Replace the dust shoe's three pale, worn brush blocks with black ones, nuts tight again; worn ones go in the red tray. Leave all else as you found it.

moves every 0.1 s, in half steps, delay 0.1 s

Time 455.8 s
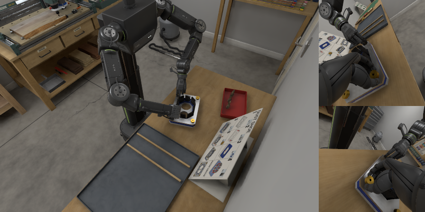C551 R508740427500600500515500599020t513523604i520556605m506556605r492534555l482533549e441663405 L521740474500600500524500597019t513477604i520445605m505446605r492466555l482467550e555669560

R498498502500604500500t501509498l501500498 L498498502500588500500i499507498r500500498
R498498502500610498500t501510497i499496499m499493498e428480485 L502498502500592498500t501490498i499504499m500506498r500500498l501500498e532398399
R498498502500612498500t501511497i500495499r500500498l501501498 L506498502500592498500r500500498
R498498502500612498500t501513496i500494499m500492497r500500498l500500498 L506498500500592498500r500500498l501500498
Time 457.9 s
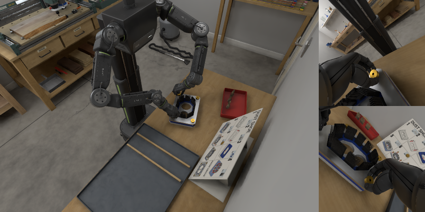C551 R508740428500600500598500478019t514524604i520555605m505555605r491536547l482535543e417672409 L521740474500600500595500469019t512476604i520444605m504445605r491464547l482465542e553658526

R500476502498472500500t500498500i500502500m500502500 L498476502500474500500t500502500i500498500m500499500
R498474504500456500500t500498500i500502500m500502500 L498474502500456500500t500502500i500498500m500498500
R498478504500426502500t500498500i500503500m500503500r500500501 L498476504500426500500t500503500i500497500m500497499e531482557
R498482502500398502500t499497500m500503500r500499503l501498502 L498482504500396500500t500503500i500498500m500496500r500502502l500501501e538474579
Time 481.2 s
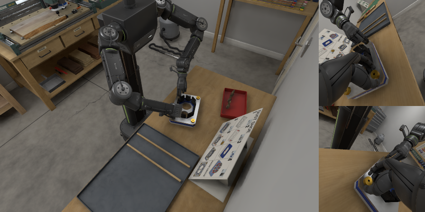C551 R508740428500600500502500600028t513519604i520560605m505560605r492534555l482533550e446661405 L522740475500600500511500599029t513481604i520440605m505440605r492466555l482467550e556669560

L498504502e482526516
Rt500505500i500495500m500494500 Lt500496500i500504500m500505500e482526514
hold
Ri500495500m500494500 L498500500t500496500i500504500m500505500
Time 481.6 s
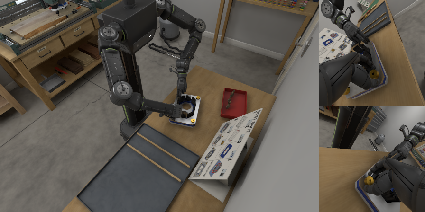C551 R508740428500600500502500600021t513522604i520556605m505556606r492534555l482533550e446661405 L522740475500600500510500599023t513478604i520443605m505443606r492466555l482467550e553672563

Rt500499500i500495500m500494500 Lt500496500i500504500m500500499
R498498502500506500500i500494500m500499500 L498500502500506500500i500504500
R498498502500520500500t500506499i499498499m500497498 L498500502500520500500t500501500i499500500m500501500
R498500500500544500500t501514497i499496498m500495497r500500498l500500498 L498500502500542500500t500495499i499502499m500505499
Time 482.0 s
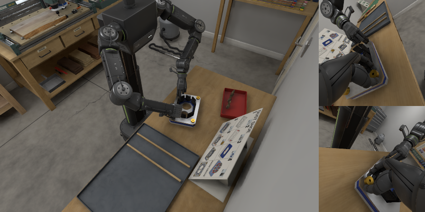C551 R508740429500600500504500600020t513521605i520553606m505554606r492534555l482533550e446661405 L522740475500600500513500599020t513476604i520445606m505443605r492466555l482467550e554672562

R498500500500572500500t501516496i499495498m500493497 L498500502502566500500t501489497i499505498m500508498r500500498l500500498
R498498502500592500500t502512497i499496499m500494498r500500497e434488483 L496498502502582500500t501486496i499507498m500508497l501500498
R498498502500604500500i499495499l501500498 L502498504502588500500t501491497i499504499m500506498r500500497e538398405
R498498502500606498500t502514496i499494498m499492497r500500498 L506498502500590500500t501491497l501500498e521430422
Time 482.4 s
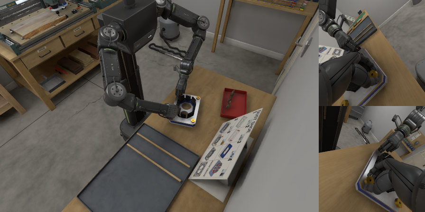C551 R508740428499600499545501589018t513523604i520554605m506554605r492534552l482533547e437659402 L521741475500600501550499587017t512475604i519447604m505445605r492466553l483467548e560659553

R498500502500606498500t501516495i499493497m499491496r500500498l501500498 L506498502500588500500r500500498
R498500504500604498500t502515495m499491496r500500498l500500498e456484491 L504496500498590500500t501491497i500504499m500507498r500500498l500500498
R500500506502604498500t502513496i498492498r500500498e446518505 L502496500498590502500t500489497i499506498m499508497r500500498l500500498
R502500508502604498500r499500498l500500498 L500496502500592504500t499488496i499507498m499509497r500500498
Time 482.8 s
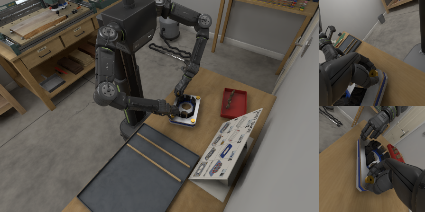C551 R508740428499600499585501552017t512526604i520554605m506556606r492534550l483533545e429657401 L522741475502600500584498555017t514474604i520445605m505444605r492466551l483467546e560657545

R502500506502606500500 L498496502500594504500r500500498l500500498
R500498502500608498500t504513496r500501498l500501499 L498496502500596502500
R500498500498592498500t505514496m499489496r500501499 L498496502500598502500r499499498l500499499e473510425
R500496498496568498500 L498496502500596500500e472498417
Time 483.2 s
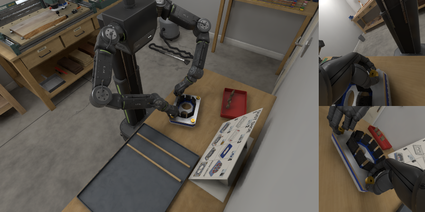C551 R508740429499600501600501501017t511524604i519553605m505555605r492534548l482534543e420667405 L522741475501600499600500508016t514474604i520446605m504445605r492466548l482467544e557660537

R500498500496540498500 L498496502502580500500
R498498500 L498496502502560500500
Rt503512497i500495498m500492497r500501499l500501499 L496498502502536500500t498487496r500499499l500499499
R498498502498504500500t502510497i500496498m500494497
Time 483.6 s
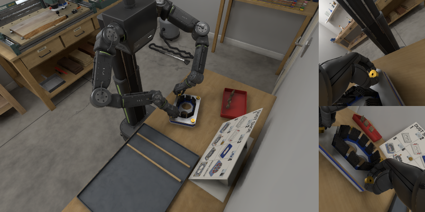C551 R508740429500600500599500484017t514524604i520553605m505554606r492535548l482534543e419670407 L522741475500600500596500472016t514475604i519446605m504445605r491465548l482466543e554659528

Rt501510497
Rr500501499
hold
Lt497486495i500505499m501507497r500499500
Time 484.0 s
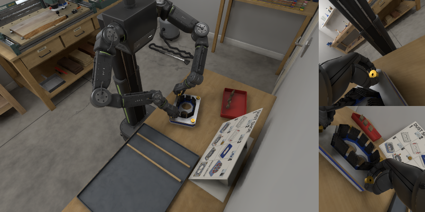C551 R508740429500600500599500483017t513524604i520554605m505554605r492536547l482535543e419671408 L522741475500600500595500469016t514475604i519447604m504446605r492465547l482465543e553659527

hold
hold
hold
hold
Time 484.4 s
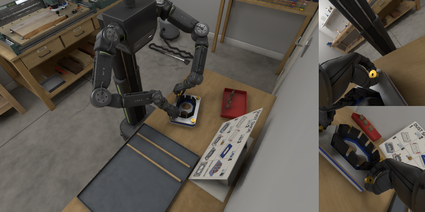C551 R508740429500600500599500483017t513524604i520554605m505554605r492536547l482535542e419671408 L522741475500600500595500469017t513475604i520447605m506445605r492464547l482465543e553659527

hold
Rt500505499i500498500m500496499 Lt499493498i499502499m500503498
R498496502500498500500t500501500i500500501m500499500 L498496502500498500500t501500500i500499500m500501500
R498490502500494500500t500499500i500501500m500501500 L498490502500494500500t500501500m500499500
R498484502500486500500t500499500i500502500m500502500 L498484502500488500500t500501500i500498500m500498500
R498476502500474500500t500498499i500502499m500502499 L498476502500474500500t499501500i500498500m500498500e516482522
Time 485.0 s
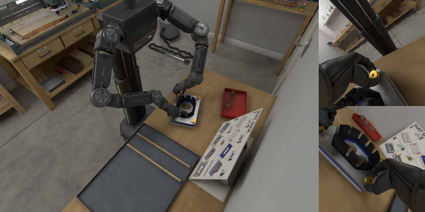C551 R508740429500600500599500486021t513522604i520555605m505556606r492536547l482535542e419670407 L522740475500600500596500471021t513478604i520446605m506444605r492464547l482465543e554659528

R498474502500458500500t500497500i500503500m500502500 L500474504500458500500t499502500i500497500m500497500
R498478504500430500500m500504500r500500501l500500501 L500476504500430500500m500497500
R498482504502406500500i500502500m500503500r500499503l500499503 L500482504500404500500t500502500i500497500r500500503l500500502e531484573
R500484500502392500500i500502500r500498506l500498505 L498486502498386500500t500502500i500497500r500501503l500501503e532480579
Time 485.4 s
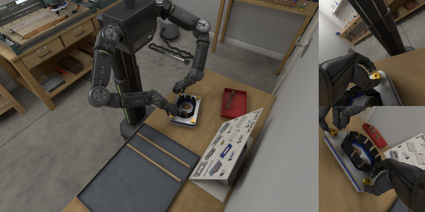C551 R508737429499600500599501517027t513520604i520558605m505560605r492535548l482535544e420663403 L522736475501600500600499501026t512480604i520443605m506441605r492464548l482465543e558656535

R502486494500388500500t499499500r500500504l500499503 L498490502498380500500r500502506l501502505e529470575
R504488494500390498500r500500502 L498492502498380500500e527456559
R504490498502396498500r500500502l500500501 L498494504498388502500r500500503l500500502e521452534
R502492502504400498500 L494496504496398504500r500500502l500500501e513480538
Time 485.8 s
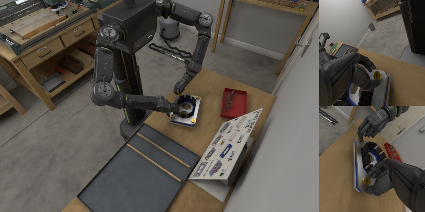C551 R508736428498600498573503568028t513519604i520560605m505560605r492534552l482533547e429656400 L523736475503600502580497560028t512481604i520441605m506440605r492466553l482467548e562650544

R502496504506402498500l500500501 L490498504496404504500r500500502l500500501e495544568
R500504504504394500500r500499502l501500503 L488504502496394504500l500500501
R500510506502386500500e594518522 L496510502496382502500l500500501
R500518506502408500500l500500501e584514522 L506518500496400498500
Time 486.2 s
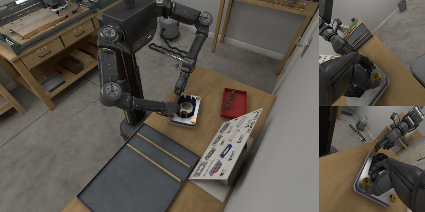C551 R508736428500600500527501596028t512519604i520560605m505560605r492533555l482533550e439659402 L520736475500600502538498592028t512481604i520440605m506440605r492466555l482467549e560661556

R500522504e560510517 L512522500494434498500
R498522500500474500500 L508522500496466498500
R498520498t500502500i499498500m500498500 L502520500t500499500m500502500
Rt500504500i499495500m500495500l501500501 Lt500496500i500503500m500505500
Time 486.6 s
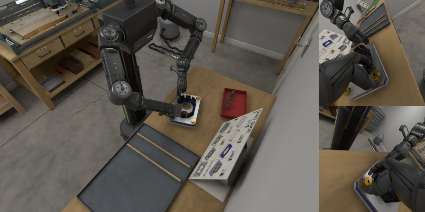C551 R508739429500600500502500600028t512519604i520559605m505560605r492533555l482533550e446660404 L522739475500600500511500599028t512481604i520440605m506441605r492466555l482467550e555671562

R498506502t500504500m500495500 L498506500
Rt500504500i500495500m500495500 Lt500496500i500503500m500505500
Rt500499500i500496500m500495500 L500502502500502498500t500497500i500503500m499499500
R498498504500512500500m500499500 L500502502500514500500t500499501i500503501
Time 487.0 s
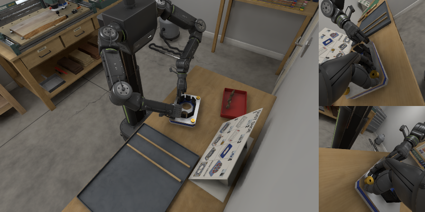C551 R508740429500600500502500600020t512521605i520554605m505555606r492533555l483533550e446660405 L522740474500600500510500600021t513477604i520444605m506444605r492466555l482467550e554671562

R498500502500528500500t501506499m500498499l500500499 L498502502500528500500t500502501i500503501
R498500502500556500500t501514497i500497499m500496498r500500498l500500498 L498500502500552500500t500499500i499500500m500502500
R498500500500580500500t502519495i499495498m500493497 L496498502500572500500t500494498i499502499m500504499r500500499
R498498502500592500500t502514496m500494497r500500497l500500498 L498496502500582500500t501488496i499504498m500506498r500500497l500500498
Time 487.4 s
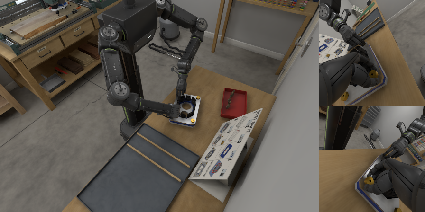C551 R508740429499600500524501597017t512523604i520553605m506554605r492533554l482533549e441660403 L521741475500600500532500595019t513477605i520446605m505444605r492466555l482467550e558665557

R498498502500594498500t502512497m499493498l500500498e440482485 L504496502500580500500t502483495i499507498m500509497l501500498e532378385
R498498502500592498500t502515496i499493498m499492497r500500498 L510496500500578498500m500509497e516416412
R498498502500596498500t502516495m499491497r500500498l500500498 L510496498500578498500r500500498l501499498
R498500502500598500500r500500498e462482491 L506496498500582498500t499486495i499505498m500510496r500500498l500500498
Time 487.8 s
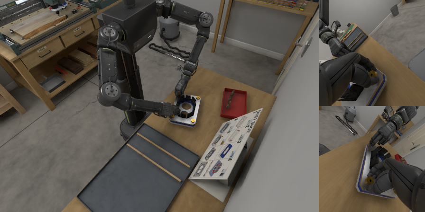C551 R508740429499600499568501573017t512525604i520553605m506555606r492533551l482533547e432657401 L522741475501600501568499573015t515473604i520448605m505444605r492466552l483467547e562651544

R500500506502600500500i499492498r500500498l500501498e448516505 L500496500500588502500i499506498r500500498l500500498
R500500506502602500500t503513496i499491497r500501498 L500496500500592504500t497487495r500500498l500500498
R500500504502606498500 L498496500500594504500
R500500502498608498500t505514496l500501498 L496496498500596504500t496487496r500500498l500499498
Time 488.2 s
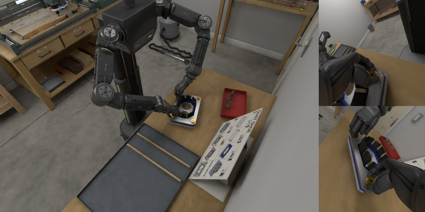C551 R508740429498600501596501529016t511525604i520552605m505555606r492534549l482534545e424661402 L522741475501600501594499534015t516474604i520448604m505445605r492466550l482466545e559657540

R500498498498594498500i498494498m500488495r499501499 L496496498500598502500e471514431
R500498498498572496500 L496496500500596502500
R498498498498544498500 L496496498500582500500t495485495i499504499m500507498r500499499l500499499e473494429
L496496498500562500500
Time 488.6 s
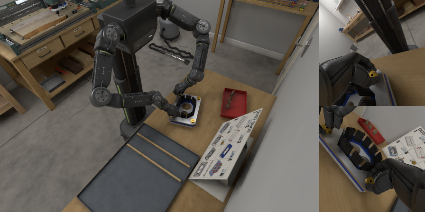C551 R508740429500600501599500487016t513524604i519552605m505554606r491535548l482535543e419669407 L522741475500600500599500485015t515475604i519449604m505446605r492466548l482465543e555659531

R496500500498510500500r500501499 L496496498500538500500
L496496500500520500500
Lt495485495m500509496r499499499
hold
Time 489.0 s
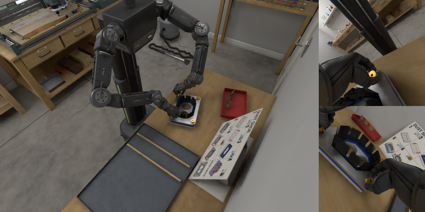C551 R508740429500600501599500483016t513525604i519552605m505554606r492535547l482535543e418670408 L522741475500600500595500469015t514475604i519448605m505445605r492465547l482465543e553658527

R498498502
hold
Rt502512497i500495499m500492497 Lt496488496m500507497
Rt501505499i500498500m500497499 Lt498496499i500501500m500503499
R498498502498498500500t500499500i500501500m500501500 L496496500t500501500i500499500m500499500
R498494502498494500500t500499500m500501500 L496490500500494500500t500501500i500499500m500499500
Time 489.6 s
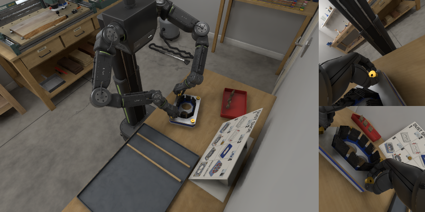C551 R508740429500600500599500483018t512523604i520553605m505555606r492536547l482535543e418670408 L522741475500600500595500469018t514476604i520448605m505444605r491464547l482465543e553658526

R498488502498488500500t500498500i499502500m500501500 L496484500500488500500t500501500i500498500m500498500
R498480502500476500500t500498500i500502500m500502500 L498478502500476500500t499501500i500498500m500497500
R498474502500460502500t500496500i500505500m500505500r500500501l500500501 L498474502500460500500t499503500i500496500m500496500e521482530
R498476502500434502500m500504499r500500503l500498502 L498476502500436500500t499503499e527482547
